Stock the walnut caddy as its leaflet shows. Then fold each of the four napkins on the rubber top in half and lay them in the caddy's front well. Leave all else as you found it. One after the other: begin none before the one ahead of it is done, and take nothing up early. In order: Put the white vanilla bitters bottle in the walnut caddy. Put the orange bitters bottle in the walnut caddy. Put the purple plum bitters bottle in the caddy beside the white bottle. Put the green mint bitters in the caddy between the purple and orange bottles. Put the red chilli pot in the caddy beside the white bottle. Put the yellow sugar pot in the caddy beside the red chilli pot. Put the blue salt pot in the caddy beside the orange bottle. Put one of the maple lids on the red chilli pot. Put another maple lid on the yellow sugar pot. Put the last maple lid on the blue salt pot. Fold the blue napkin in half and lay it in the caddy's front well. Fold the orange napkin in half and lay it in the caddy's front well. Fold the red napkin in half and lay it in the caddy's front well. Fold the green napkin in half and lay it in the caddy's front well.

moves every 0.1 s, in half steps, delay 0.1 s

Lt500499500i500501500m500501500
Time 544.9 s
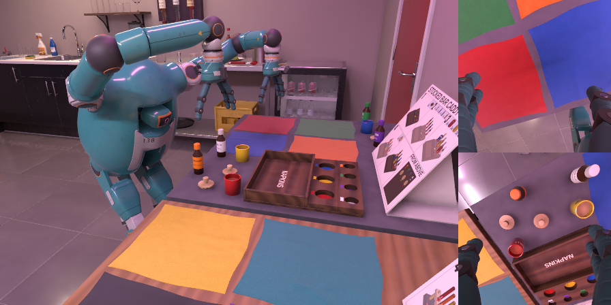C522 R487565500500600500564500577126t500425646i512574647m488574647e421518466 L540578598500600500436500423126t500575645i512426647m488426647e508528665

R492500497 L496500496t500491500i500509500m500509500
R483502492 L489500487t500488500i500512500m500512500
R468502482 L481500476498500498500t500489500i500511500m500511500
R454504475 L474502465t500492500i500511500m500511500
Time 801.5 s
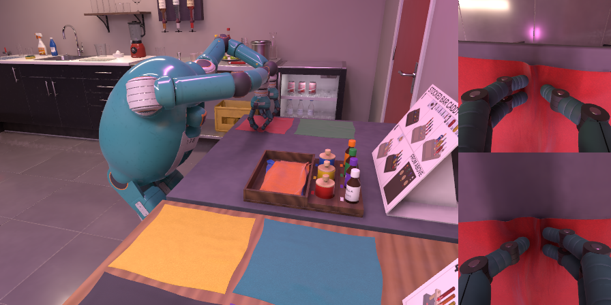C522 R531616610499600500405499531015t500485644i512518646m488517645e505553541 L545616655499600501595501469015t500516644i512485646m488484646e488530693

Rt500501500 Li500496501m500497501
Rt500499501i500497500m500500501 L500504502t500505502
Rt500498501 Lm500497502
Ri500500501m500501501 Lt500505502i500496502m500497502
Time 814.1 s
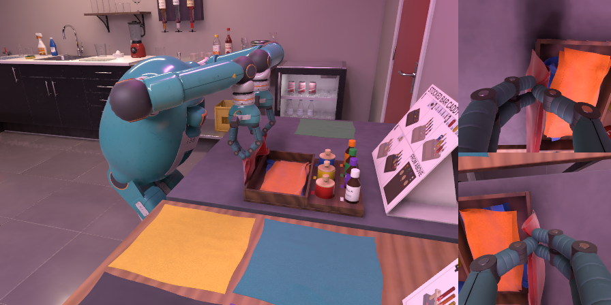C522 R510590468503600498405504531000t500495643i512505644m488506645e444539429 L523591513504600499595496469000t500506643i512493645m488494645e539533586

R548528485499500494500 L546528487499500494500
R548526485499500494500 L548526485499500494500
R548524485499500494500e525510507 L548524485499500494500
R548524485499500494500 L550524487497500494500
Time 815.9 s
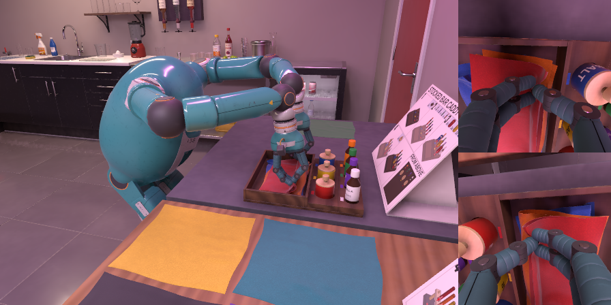C522 R541606458515599495406516530000t500495643i512505644m488506645e463551433 L553606503515599495594484470000t500506643i512493645m488494645e538544581

R502508496 L502506498
R504512496 L504514496500500498500
R506514497500500498500 L504516496
R504512496 L504514498500500498500
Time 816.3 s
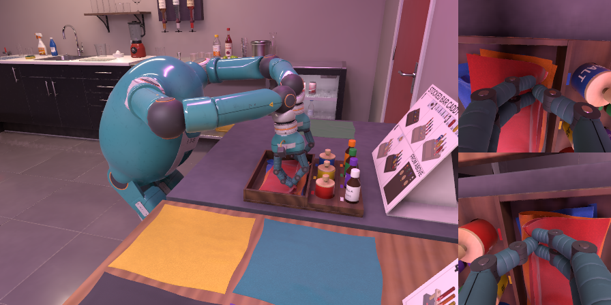C522 R541607458515599495406516530000t500495643i512505644m488506645e463551433 L554608502516599495594483470000t500506643i512493645m488494645e538545580

R502508498498500498500 L504508498498500498500
hold
R500502500
hold
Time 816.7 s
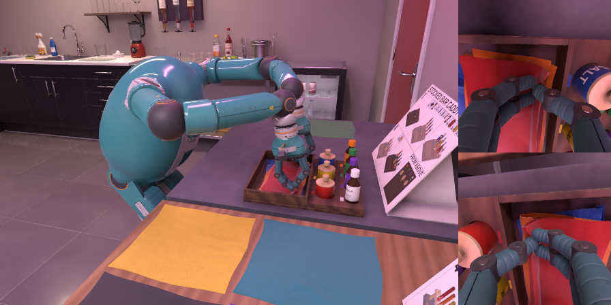C522 R542609458517598494406518530000t500495643i512505644m488506645e463552433 L555610502517598494594482470000t500506643i512493645m488494645e538546580

hold
Li500511495
Rt500506497i500496498m500494498 Lt500493496i500506497m500505497
Rt500494501i500506501m500505500 Lt500505500i500496500m500495500
Rt500485503i500513502m500512502 Lt500513502i500489501m500488501
Rt500484503i500514502m500513501 Lt500515503i500487502m500486502
Rm500510501
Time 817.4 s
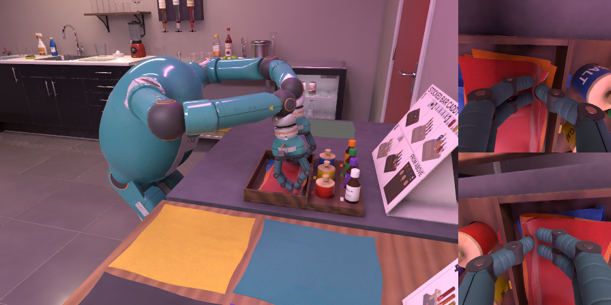C522 R542609457517598494406518530008t500487644i512512646m488513646e463552433 L555610502517598494594482470008t500513644i512488645m488488645e538546580

Rt500495501i500505501m500504501 Lt500505501i500495501m500495501
Rt500499500i500501500m500501500 Lt500501500
Rt500499500i500501500m500501500 Lt500501500i500499500m500499500
R500498500
R500496500 L500496500
R500490500 L500492500
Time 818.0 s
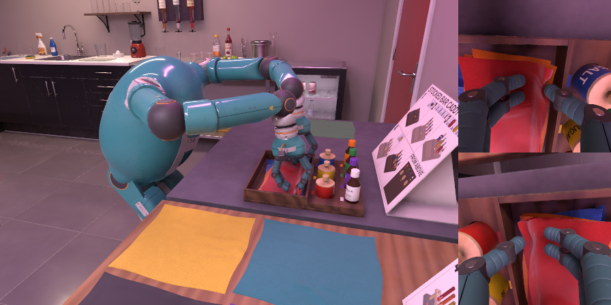C522 R542609457517598494406518530023t500479646i512519647m488520646e463552433 L555610502517598494594482470024t500521645i512480647m488480646e538546580

R500486500 L500486500
R498480500 L498480500
R496474502 L496474502
R494468503 L494466503
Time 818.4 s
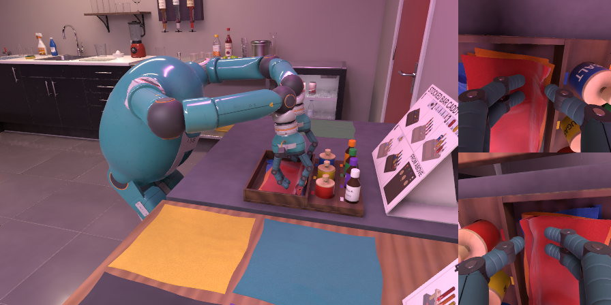C522 R542606457517598494406518530024t500479646i512520647m488520646e462551433 L555607502517598494594482470024t500521645i512480647m488480646e538544580

R492462503 L492462503
R490458503 L488458503
R488458503e492476499 L487458505
R487466505 L487464505
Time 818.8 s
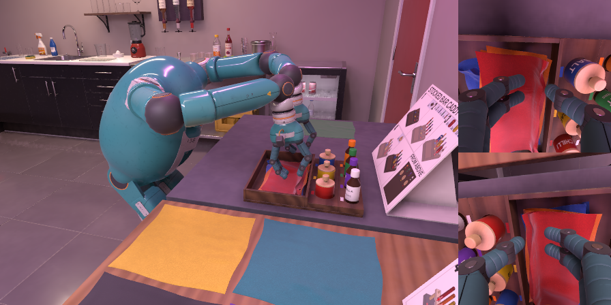C522 R540598458517598494406518530024t500479646i512520647m488520646e461548433 L553599503517598494594482470024t500521645i512480647m488480646e538540581

R487472505 L488472503
R492486503 L492486501
R498494500
L500500500
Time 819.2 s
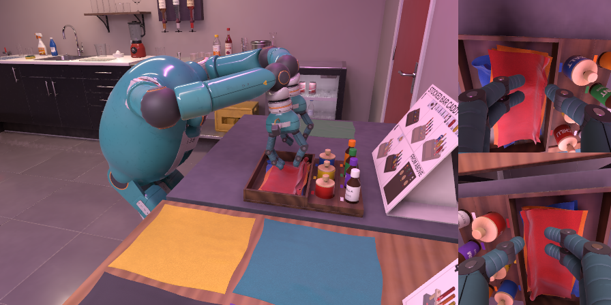C522 R537592459517598494406518530024t500479646i512520647m488520646e460545433 L550593503517598494594482470024t500521645i512480647m488480646e537536582

hold
hold
B500502500
B500507500
B500512500
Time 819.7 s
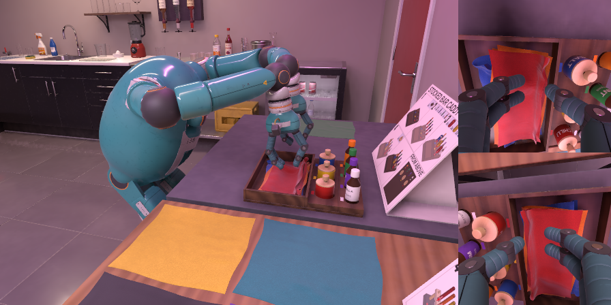C522 R538592459517598494406518530024t500479646i512520647m488520646e460545433 L550593504517598494594482470024t500521645i512480647m488480646e537536582

B500516500
B500521500
B500525501
B500528501
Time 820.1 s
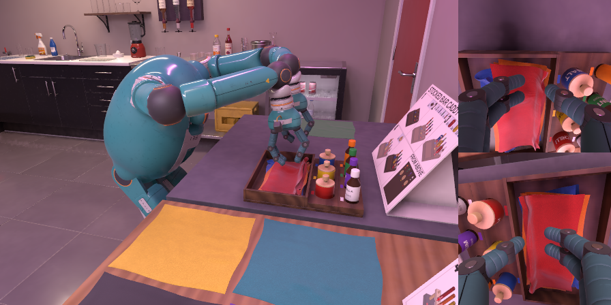C522 R540592465517598494406518530024t500479646i512520647m488520646e462545439 L552593510517598494594482470024t500521645i512480647m488480646e539536588

B500531500
B500533500
B500535500
B500537501
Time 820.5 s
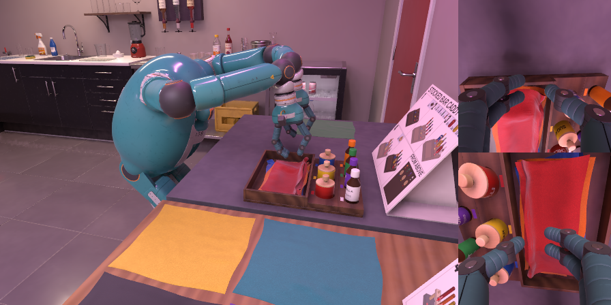C522 R544592480517598494406518530024t500479646i512520647m488520646e466545452 L557593524517598494594482470024t500521645i512480647m488480646e544536601

B500538501
B500537500
B500537500
B500536500
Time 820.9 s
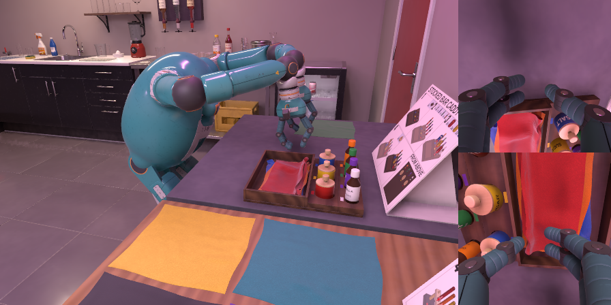C522 R549592494517598494406518530024t500479646i512520647m488520646e471545467 L562593538517598494594482470024t500521645i512480647m488480646e549536617

B499534501
B499531501
B500528500
B500525500
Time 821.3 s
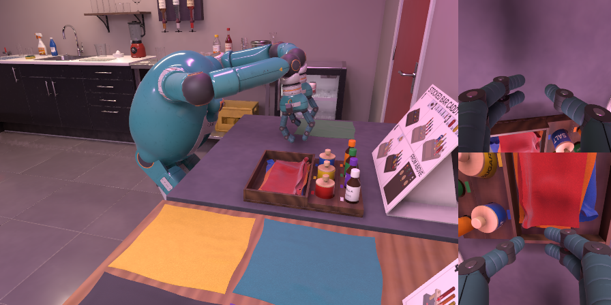C522 R554592510517598494406518530024t500479646i512520647m488520646e476545481 L567593554517598494594482470024t500521645i512480647m488480646e553536631

B500521500
B500517500
B500513500
B500508500
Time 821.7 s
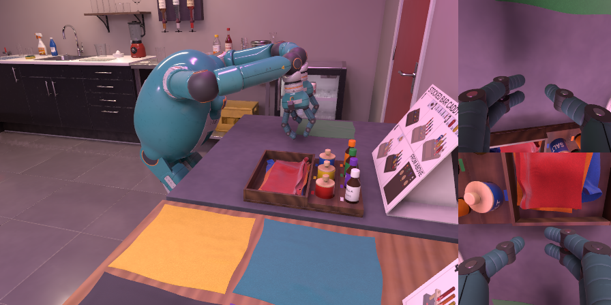C522 R557592518517598494406518530024t500479646i512520647m488520646e479545490 L569593562517598494594482470024t500521645i512480647m488480646e556536640

hold
hold
hold
hold
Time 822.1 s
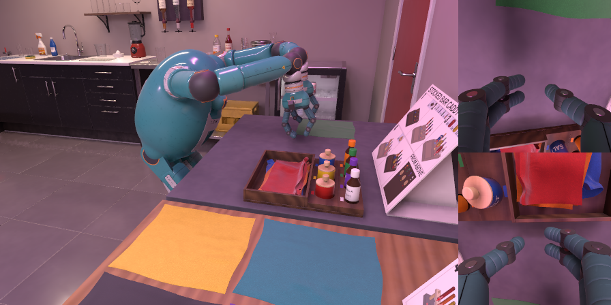C522 R557592519517598494406518530024t500479646i512520647m488520646e480545492 L570593564517598494594482470024t500521645i512480647m488480646e556536642

hold
R494500499500506500500t500496500i500504500m500504500
R488500499500512500500t500490500i500510500m500510500
R480500500502518502500
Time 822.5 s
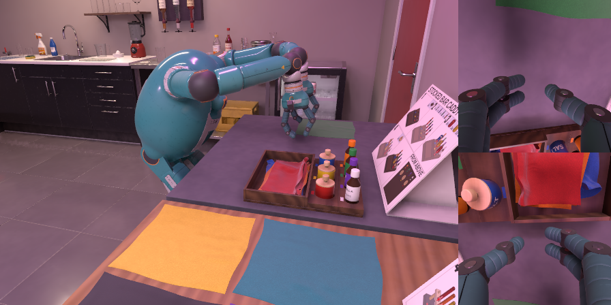C522 R556592519517598494407518532027t500477646i512521647m488522646e479545492 L570593564517598494594482470024t500521645i512480647m488480646e556536642

R474500499502524502500
R468502498502528502500
R466502498504530502500
R466502500504532504500
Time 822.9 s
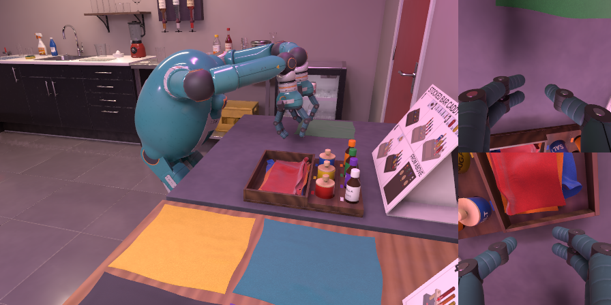C522 R550592519514599492414516549043t500469646i512530647m488530646e476544491 L570593564517598494594482470024t500521645i512480647m488480646e556536642

R468500498502532504500
R468500498502530502500
R466500498502530502500
R466500498504530502500
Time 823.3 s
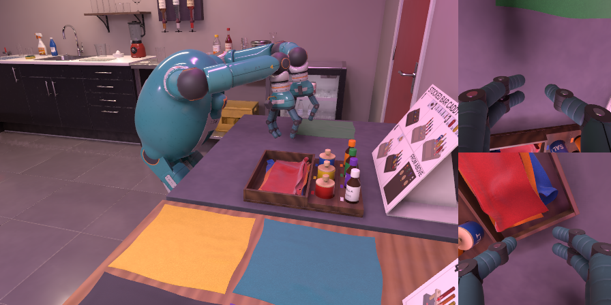C522 R543593518510599491428513568044t500469646i512530647m488530646e471543490 L570593564517598494594482470024t500521645i512480647m488480646e556536642

R468500498504530502500
R468502498502530504500
R466502498502532504500
R466502500504532502500
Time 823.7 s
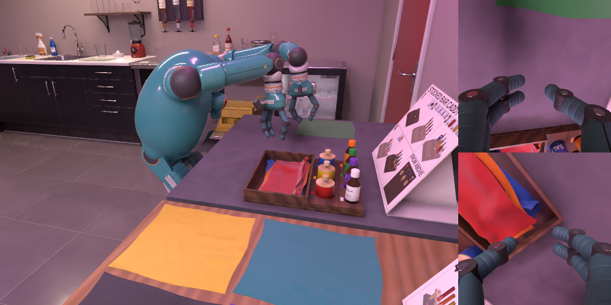C522 R536593518506599491445511583044t500469646i512530647m488530646e467541489 L570593564517598494594482470024t500521645i512480647m488480646e556536642

R468502498504530502500
R468506498504530502500
R466510496502530502500
R464516496504530502500
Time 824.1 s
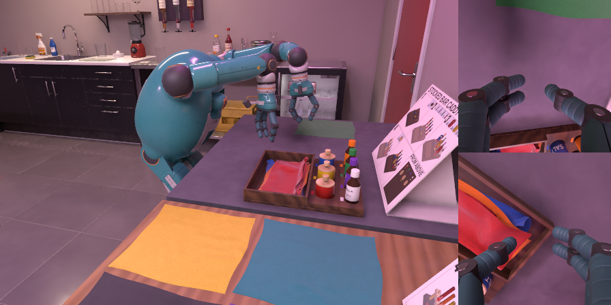C522 R529594518503600493466508594044t500469646i512530647m488530646e461540488 L570593564517598494594482470024t500521645i512480647m488480646e556536642

R464520494504530500500
R467520492504530500500
R467522492504530500500
R466522494504532500500
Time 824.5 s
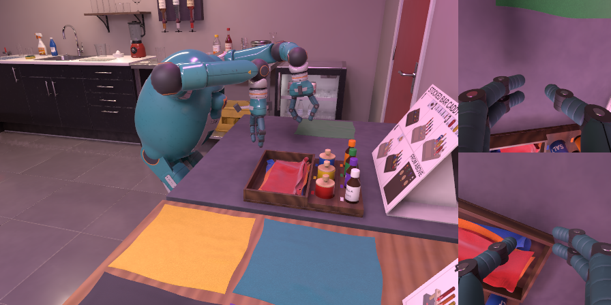C522 R521598517501600495488505599044t500469646i512530647m488530646e454538488 L570593564517598494594482470024t500521645i512480647m488480646e556536642

R464522494504530500500
R464522494504530500500
R466522494504530500500
R466522494504530500500
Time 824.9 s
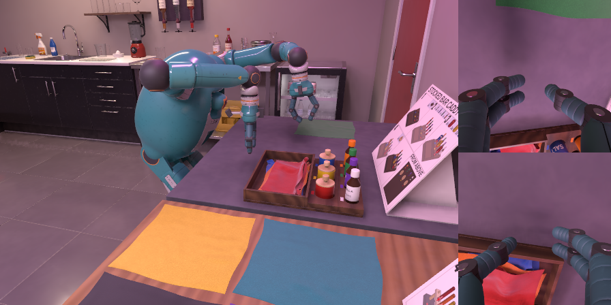C522 R513603516500600498511502599044t500469646i512530647m488530646e446536489 L570593564517598494594482470024t500521645i512480647m488480646e556536642

R468520495504528500500
R476516495502520500500
R484510496502514500500
R492506497
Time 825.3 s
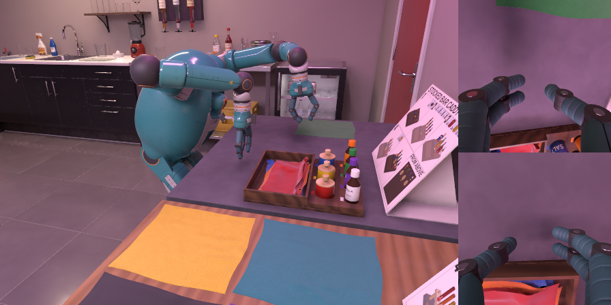C522 R507607515500600500529500596044t500469646i512530647m488530646e439533490 L570593564517598494594482470024t500521645i512480647m488480646e556536642

R496502500500502500500
hold
hold
R504492504500494500500 L505498509t500504500i500495500m500495500
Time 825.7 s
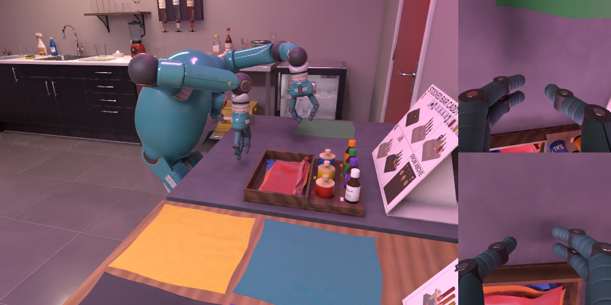C522 R506607515500600500531500595044t500469646i512530647m488530646e438532490 L570593564517598494594482470024t500521645i512480647m488480646e556536642

R507482511500488500500 L510498517500500502500t500510500i500490500m500490500
R510470521500480500500 L517496530
R513464528500474500500 L522496541502500502500
R521460532500472500500 L525494547502500504500
